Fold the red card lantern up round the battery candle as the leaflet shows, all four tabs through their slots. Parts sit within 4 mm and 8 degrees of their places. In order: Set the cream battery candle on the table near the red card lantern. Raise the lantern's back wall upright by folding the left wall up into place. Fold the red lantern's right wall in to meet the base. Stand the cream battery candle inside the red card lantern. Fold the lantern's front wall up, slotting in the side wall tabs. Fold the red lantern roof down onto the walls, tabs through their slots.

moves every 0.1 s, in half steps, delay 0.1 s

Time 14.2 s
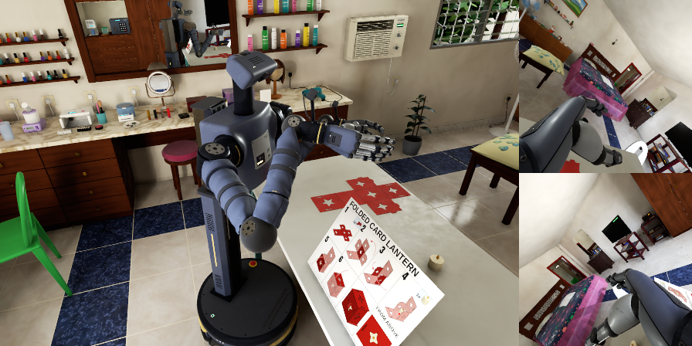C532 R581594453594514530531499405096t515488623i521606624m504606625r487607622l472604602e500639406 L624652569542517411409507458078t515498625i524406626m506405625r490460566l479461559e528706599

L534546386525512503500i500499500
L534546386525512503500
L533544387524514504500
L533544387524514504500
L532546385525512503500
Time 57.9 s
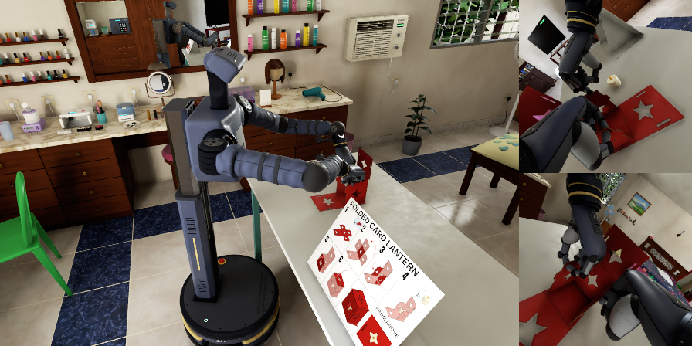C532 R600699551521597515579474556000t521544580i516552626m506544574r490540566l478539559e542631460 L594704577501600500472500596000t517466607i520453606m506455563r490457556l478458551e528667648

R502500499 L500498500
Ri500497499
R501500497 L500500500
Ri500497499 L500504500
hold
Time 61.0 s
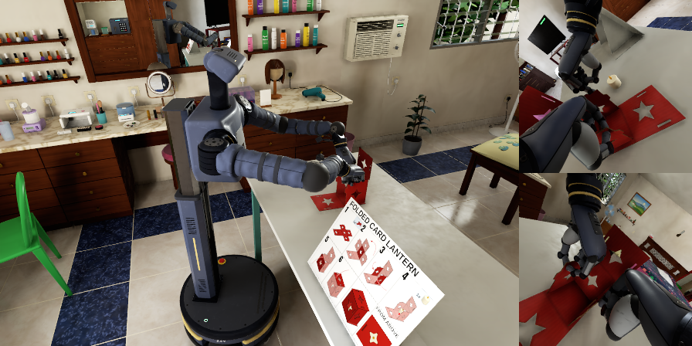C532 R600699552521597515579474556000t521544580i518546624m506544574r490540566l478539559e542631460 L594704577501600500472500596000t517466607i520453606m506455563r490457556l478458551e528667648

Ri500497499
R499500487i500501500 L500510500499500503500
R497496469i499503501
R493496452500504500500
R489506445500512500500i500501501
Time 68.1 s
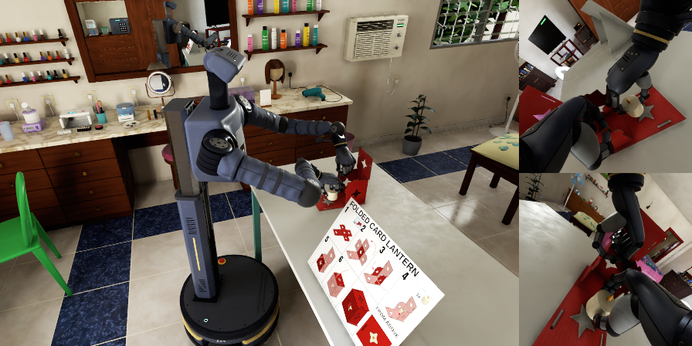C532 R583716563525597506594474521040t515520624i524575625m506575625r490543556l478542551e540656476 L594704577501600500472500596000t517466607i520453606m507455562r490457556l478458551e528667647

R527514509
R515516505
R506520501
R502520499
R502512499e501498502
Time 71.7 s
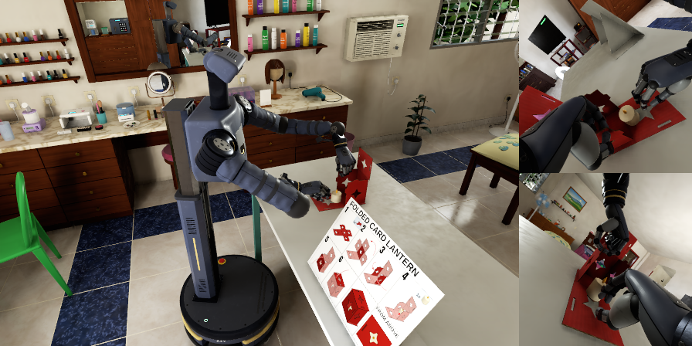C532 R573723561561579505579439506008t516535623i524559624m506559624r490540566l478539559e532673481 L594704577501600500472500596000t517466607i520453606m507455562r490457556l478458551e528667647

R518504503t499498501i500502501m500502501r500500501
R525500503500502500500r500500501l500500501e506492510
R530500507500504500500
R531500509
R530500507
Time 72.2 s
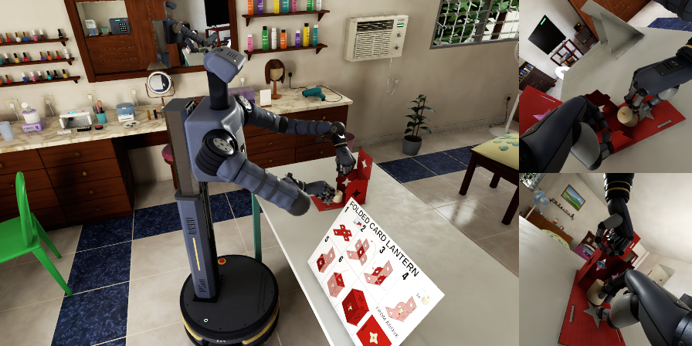C532 R579723563561579504579439505012t515534624i524561625m506560625r490540566l479539560e532672484 L594704577501600500472500596000t517466607i520453606m507455562r490457556l478458551e528667647

R531500504
R532500506
R530500507
R528500506e507490512
R518500505
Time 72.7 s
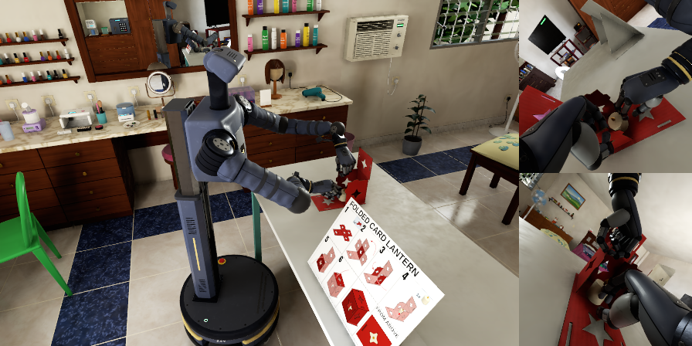C532 R587723564561579504579439505012t515533624i524561625m506560625r490540566l479539560e533670486 L594704577501600500472500596000t517466607i520453606m507455562r490457556l478458551e528667647

R508500502
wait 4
R502502499
hold
hold
hold
R510502501
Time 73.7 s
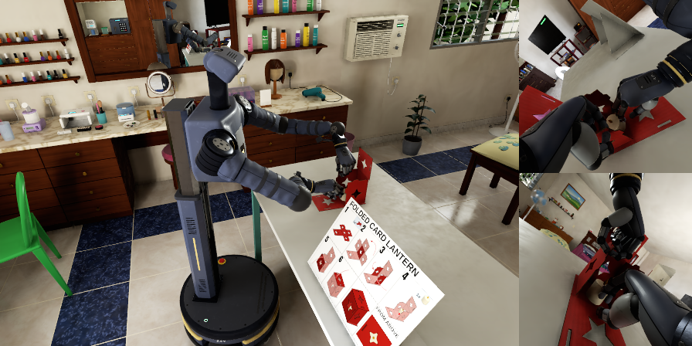C532 R588723564561579504579439505012t515533624i524561625m506560625r490540566l479539560e534670486 L594704577501600500472500596000t517466607i520453606m507455562r490457556l478458551e528667647

R520502502
R523500502
R522500501e497506502
R517500501e493512500
R513502499e493512500
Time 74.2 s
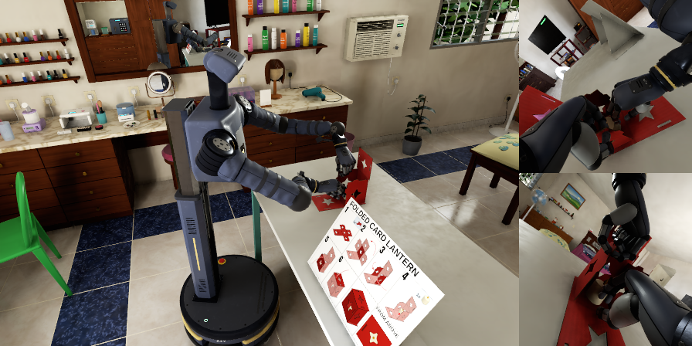C532 R593723565561579504579439505012t515533624i524561625m506560625r490540566l479539560e533671487 L594704577501600500472500596000t517466607i520453606m507455562r490457556l478458551e528667647

R510500501e496508500
hold
hold
hold
R481498496
R459496491
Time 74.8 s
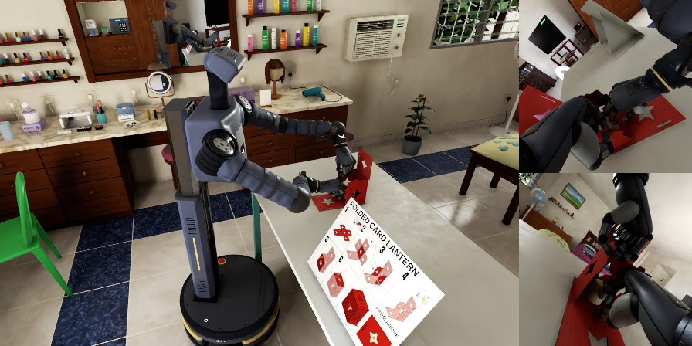C532 R594723565561579504579438505012t515533624i524561625m506560625r490540566l479539560e532672486 L594704577501600500472500596000t517466607i520453606m507455562r490457556l478458551e528668647

R439496489e493508481
R433496491e493506481
R444496490498494511500
R460498492495488522500
R471498495495484529500
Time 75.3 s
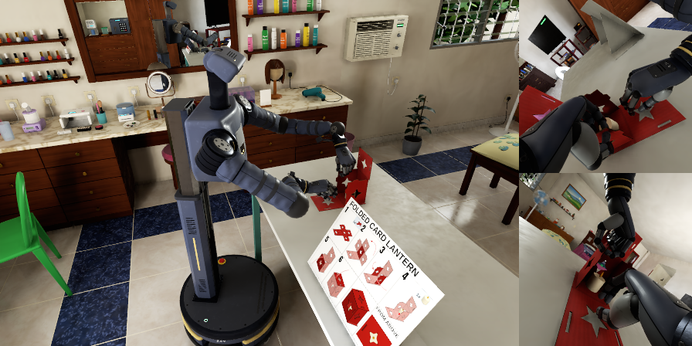C532 R578722562557582505582443508012t515533624i524561625m506560625r490540566l479539560e532672479 L594704577501600500472500596000t517466607i520453606m507455562r490457556l478458551e528667647

R473498495494482532500
R476496496494482532500
R478498495494482532500e513468473
R476500496494482532500e516466476
R479498497495484529500e512470481
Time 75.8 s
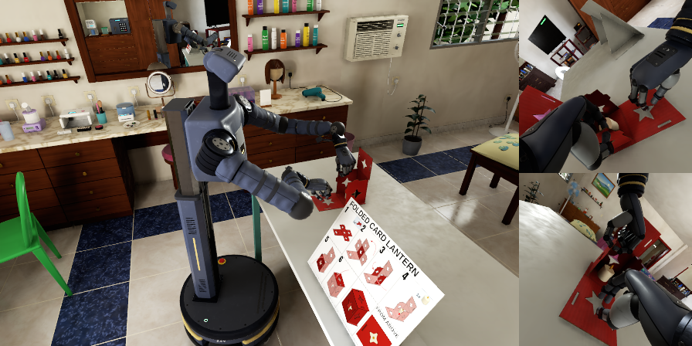C532 R570722560531595507592469525012t515533624i524561625m506560625r490540566l479539560e535665471 L594704577501600500472500596000t517466607i520453606m507455562r490457556l478458551e528667647

R487498499497490518500e507482489
hold
hold
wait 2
Rt500495501i500507502m500497497
Rt500481503i499521503m499487485
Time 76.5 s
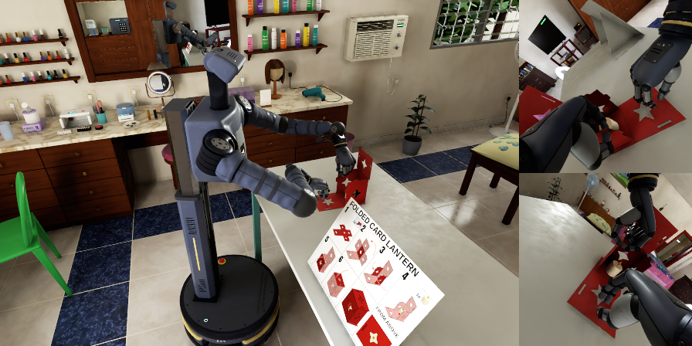C532 R567722560520598506593479531014t515532625i524563626m506560624r490540566l479539560e536662470 L594704577501600500472500596000t517466607i520453606m507455562r490457556l478458551e528668647

Rt500466501i495534500m499483468
Rt500463498i495535497m500490460
Rt500473496i494523496m501498469
Ri495510497m501501484
Rm500500494
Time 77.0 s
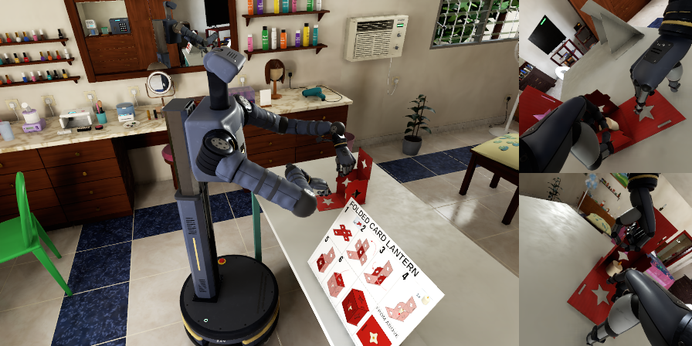C532 R567722560520598506593479531070t515489623i516604624m506544577r490540566l479539560e536663470 L594704577501600500472500596000t517466607i520453606m507455562r490457556l478458551e528668647

hold
Rt501503501i500496501
R500500500499500503500t500511501i500488501
Rt500511501i500489500
R502502499499500506500t500511500i500492498
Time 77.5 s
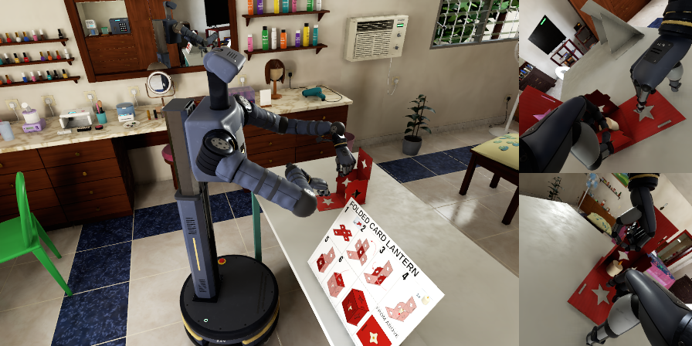C532 R567721560519598506593480531055t515498624i515591626m506544575r490540566l479539560e536662470 L594704577501600500472500596000t517466607i520453606m507455562r490457556l478458551e528668647

Rt500510495i500491488
R502502499498500504500t500512488i501489482
R502504499499500506500t501512483i501491485
R502504499499500506500t501507489i501498493
R501504497t500504494i500498499
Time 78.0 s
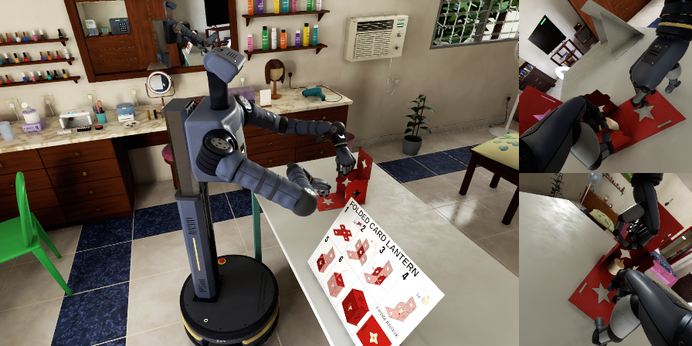C532 R567722560514599505594485531030t516515609i516577608m506544575r490540566l479539560e536662470 L594704577501600500472500596000t517466607i520453606m507455562r490457556l478458551e528668647

R501506497498500504500t500504499i501495499m500500498r500500499l500500499
R501508497499500506500t500501498i500499500m500500499r500500499l501500500
R502508499499500506500t500505498i500496499m500500499l500500499
R502508499499500506500t500500499i500502500m500500501r500500501l500500501
R500508500t500499500
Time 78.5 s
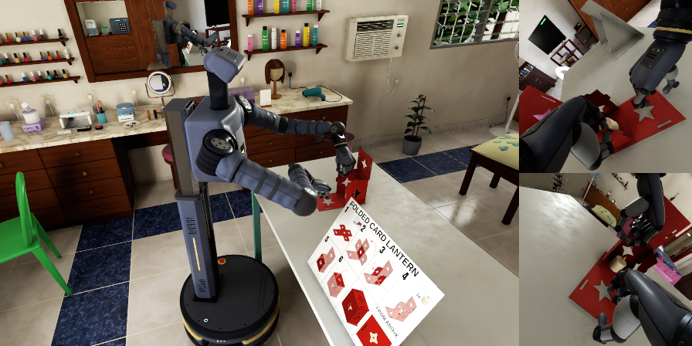C532 R567724559510599503594489531024t516520606i517574607m506544574r490540566l478539559e536662470 L594704577501600500472500596000t517466607i520453606m507455562r490457556l478458551e528668647

R502510499498500504500
R501512497499500506500
R502512499499500506500
R502514499
R500514500498500504500
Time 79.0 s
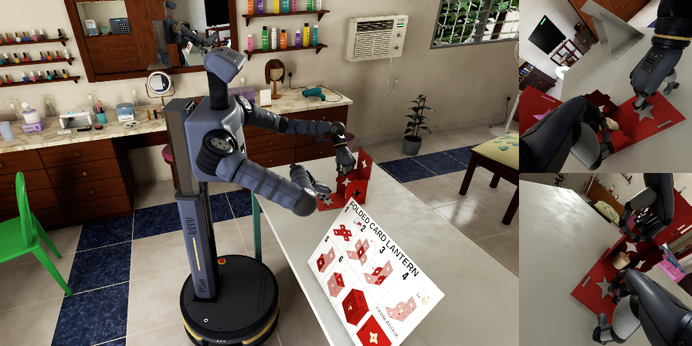C532 R566727559507600502595493532027t516518606i517576607m506544575r490540566l478539560e536663471 L594704577501600500472500596000t517466607i520453606m507455562r490457556l478458551e528668647

R501514497499500506500
R501514497499500506500
R501516497 Lt502485493i506520476
R502518499499500503500
R506512501499500503500e503496505
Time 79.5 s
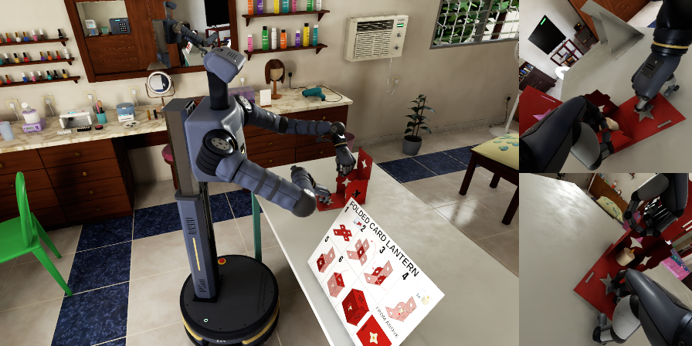C532 R566731558503600501595497532027t516518606i517576607m506544575r490540566l478539560e535664471 L594704577501600500472500596000t517466607i520453606m507455562r490457556l478458551e528668647

R510506501
R513506501
R513504501
R508496502503500493500t500499500
R506484501504500488500
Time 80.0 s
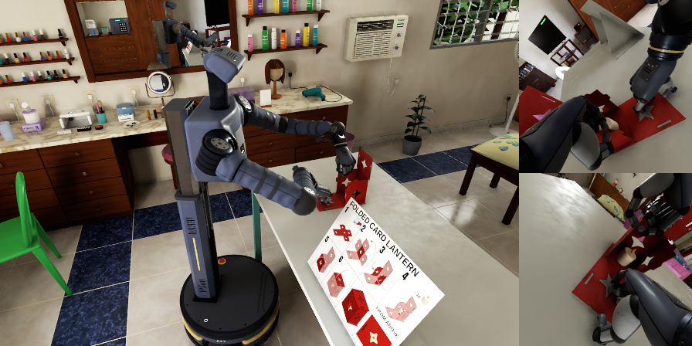C532 R568731559503600501595496532028t516517607i517576607m506544575r490540566l478539560e536663472 L594704577501600500472500596000t517466607i520453606m507455562r490457556l478458551e528668647

R506470501502500489500
R508460502501500494500t500501500
R513456501
R517452504t500502499e513470499
R522450505501500497500e514466500
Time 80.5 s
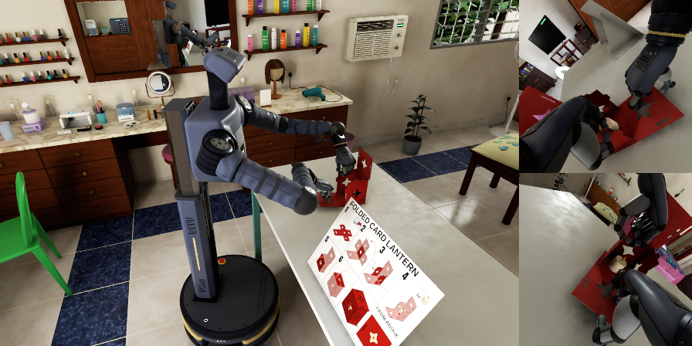C532 R570721559508600503594492532029t516516607i517576607m506544575r490540566l478539560e537659470 L594704577501600500472500596000t517466607i520453606m507455562r490457556l478458551e528667647

R525450506501500494500
R528456506504500491500t500503499
R528462506506500484500t501503499
R527466505508502476500t501503499 L497510499501500502500
R524472504510502470500
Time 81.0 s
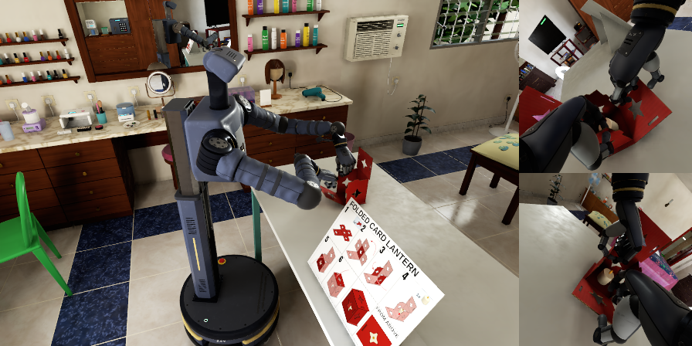C532 R575709561519598507593479531027t515517606i517576607m506544575r490540566l478539560e539655469 L594704577501600500471500596000t517466607i520453606m507455562r490457556l478458551e528667647

R522478505509500466500e495510492
R521480503511500465500e493512493
R521482503513500464500e490520492
R518484503511500462500t502500500e488524496
R518486503511500462500t502499500e487526499
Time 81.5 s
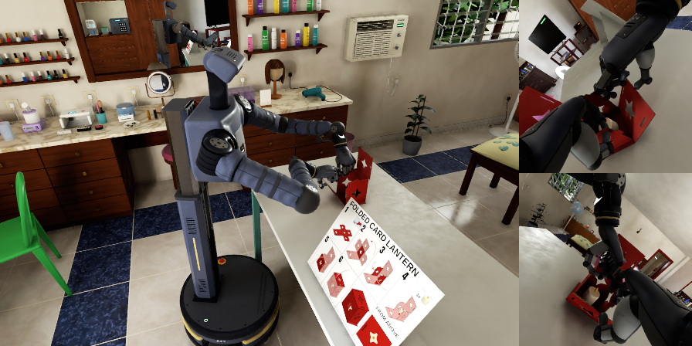C532 R580702562549586516581449528025t516520606i517576607m506544575r490540566l478539560e537658467 L594704577501600500471500596000t517466607i520453606m507455562r490457556l478458551e528667647

R518486503513500464500t502498500e488524500
R517490504511500469500e489524502
R515492505510500475500t501497501e493518504
R509496504505500485500
Rt501497501
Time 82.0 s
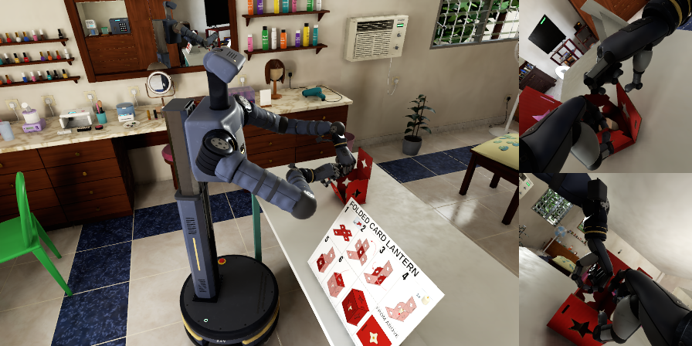C532 R584698562567570523567429522026t516519606i517576607m506544575r490540566l478539560e535662467 L594704577501600500471500596000t517466607i520453606m507455562r490457556l478458551e528668648

hold
Rt501497501
R506506501
R514510496499498506500
R527516490496496512500
R535518488498498511500t501495501 L500510500
R540518484t499493501
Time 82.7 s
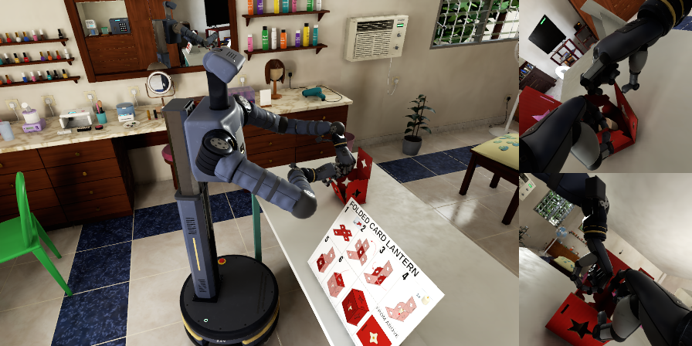C532 R587698562564574523569432525024t518521606i517576607m506544575r490540566l478539560e535660465 L594704577501600500471500596000t517466607i520453606m507455562r490457556l478458551e528668647

R536506494t499496500
R531496500t498499500e508486505
R527494505t498500499
R525494506
R519496504t499501499
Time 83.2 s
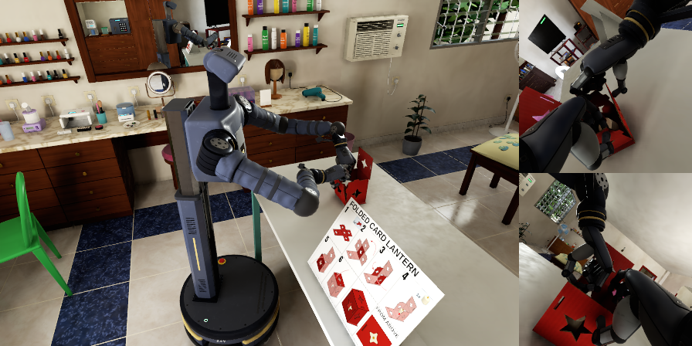C532 R595699561563574523570433525030t516515607i517576607m506544575r490540566l478539560e537658466 L594704577501600500471500596000t517466607i520453606m507455562r490457556l478458551e528667647

R517496504t500501499
R514498503t500502499
R511498502 L497512499
R511498502
R513500501t500501499 L497514499
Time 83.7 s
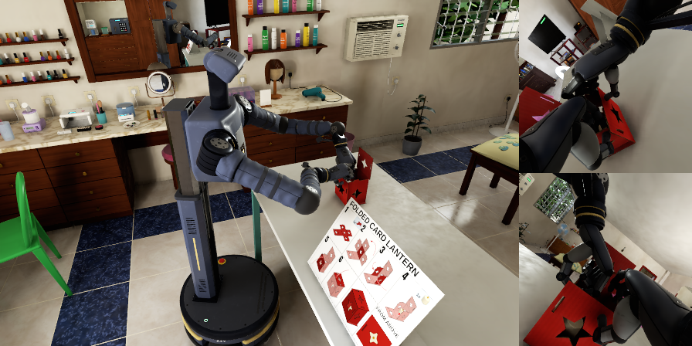C532 R599699562563574523570433525028t516517607i517576607m506544575r490540566l478539560e537658468 L594704577501600500471500596000t517466607i520453606m507455562r490457556l478458551e528667647

R510500501
R504500500
R494500499 L496512500
R485502495 L496510500
R480504494
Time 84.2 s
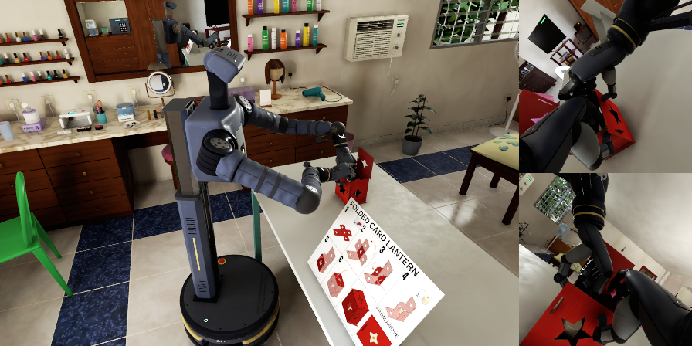C532 R599698562563574523570433525027t516518606i517576607m506544575r490540566l478539560e537658467 L594704577501600500471500596000t517467607i520454605m507455562r490457556l478458551e528667647

R479506497t500499500e498500494 L497508499
R486504500
hold
hold
R476502496 L498506501t501488495i504516484
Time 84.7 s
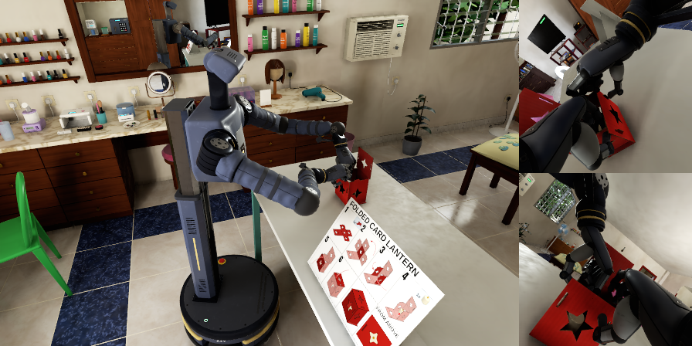C532 R596699561563574523570433525027t516518606i517576607m506544575r490540566l478539560e537658466 L594704577501600501471500596000t517467607i520454605m507455562r490457556l478458551e528668647

R454504494 L497504502t500496499i501506495
R445516492499498498500 L497502502t500501500i500499500
R452532495501494497500e485518488 L496502505t500503500i500498501
R468548499501490497500e485520491 L497502507t500504501i499497501
R486558500502486496500e483524492 L498498508t500505500i499496501
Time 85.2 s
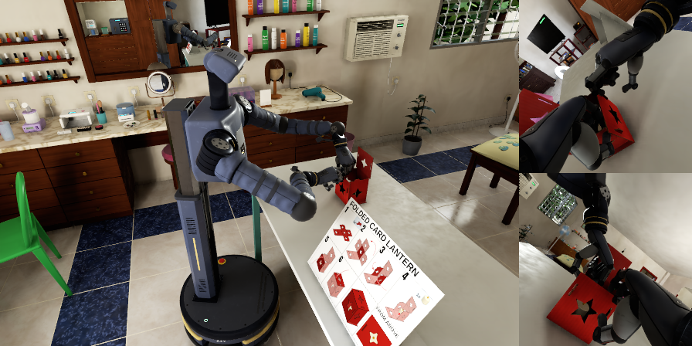C532 R584704560563573525568432527027t516518606i517576607m506544575r490540566l478539560e533663463 L594704577500600501472499596000t517469607i520452606m506455563r490457556l478458551e527667648

R493556500502486496500e485524495 L499482506t500503499i498488501m500500502r500502503l501502502
R496546500502488496500e489518498 L501462502t501499499m500501508r500501503l500501503
R501530502501492497500 L503448498t501495499i499493501m500501505r500502506l500502505
R507518503501496497500 L504442495497500499500m500502505r500501504l500501504
R512506504 L509442492492496498500m500501504
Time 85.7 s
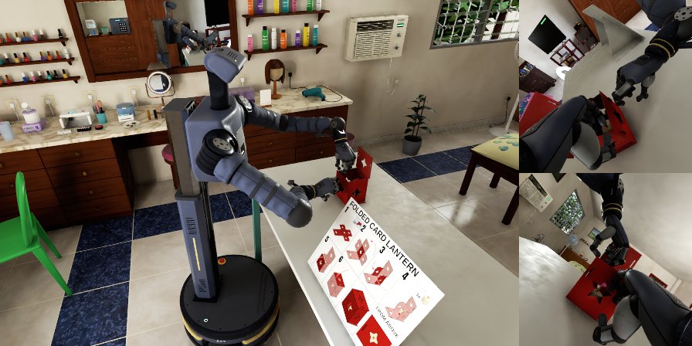C532 R584715560563571532563430532027t516518606i517576607m506544575r490540566l478539560e531668463 L594696578500600500471500596006t518469607i518440608m506456569r490459561l478460555e529664649

R514502503 L515442490484494494500r500500502l500500502
R511500502 L521432484476492492500r500500502
L527418478470492490500m500499502r500500502l501500502
L530412476469492489500r500500502
L534416479470490490500
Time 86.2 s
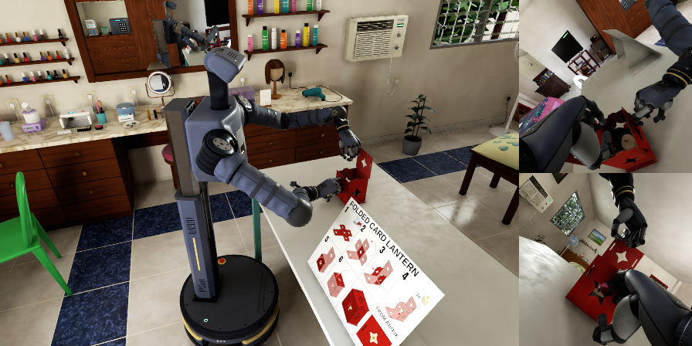C532 R586716561563571532563429532027t516518606i517576607m506544575r490540566l478539560e531668464 L600677573508598481466520592004t518467606i518440608m507457573r490459564l479461559e531662648

L544432484476492492500
L558448491482494495500r500501501
L574470498491498496500
L583490504
L573508506
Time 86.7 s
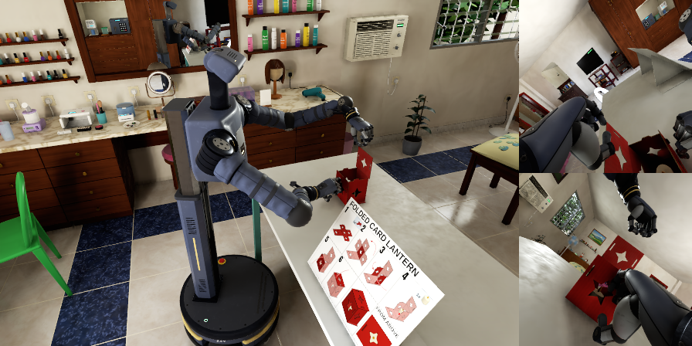C532 R586716561563571532563429532027t516518606i517576607m506544575r490540566l478539560e531668464 L615663570514593466464537585004t518467606i518440608m507457574r490460566l479461559e540659639

L556518507
L531532504
L511544502
L500548500
L496542500
